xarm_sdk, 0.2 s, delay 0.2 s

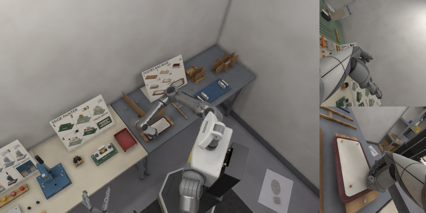R 475 -154 46, 0 0 -100, -96 -29 0, 25, tips 15 30 134, 26 71 135, 7 71 135, -11 44 71. L 508 451 488, 57 -81 17, -82 -57 2, 104, tips 9 10 133, 25 -112 135, 7 -113 135, -11 -113 131. Base. Camera 146 596 1735, 19 -51 -84, -91 -41 4
right.set_servo_cartesian([474.5, -153.9, 46.0, 179.9, 0.0, -73.2])
right.set_gripper_position(204)
right.move_thumb(15.1, 29.8, 134.4)
right.move_index(25.8, 71.1, 135.2)
right.move_middle(6.7, 70.8, 135.4)
right.move_ring(-10.7, 43.5, 71.2)
left.set_servo_cartesian([507.9, 451.4, 487.9, 6.8, -79.9, 118.1])
left.set_gripper_position(850)
left.move_thumb(8.8, 9.9, 133.1)
left.move_index(24.9, -112.5, 134.8)
left.move_middle(6.5, -112.5, 135.3)
left.move_ring(-11.4, -113.1, 131.3)
base.move(0.0, 0.0, 0.0)

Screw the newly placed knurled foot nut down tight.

right.set_servo_cartesian([474.5, -153.6, 46.1, 179.9, -0.1, -73.2])
right.set_gripper_position(105)
right.move_thumb(15.7, 35.1, 134.4)
right.move_index(25.8, 64.7, 135.2)
right.move_middle(6.6, 62.6, 135.4)
right.move_ring(-10.7, 43.5, 71.3)
left.set_servo_cartesian([508.0, 452.1, 487.6, 6.6, -79.9, 118.3])
base.move(0.1, 0.0, 0.0)
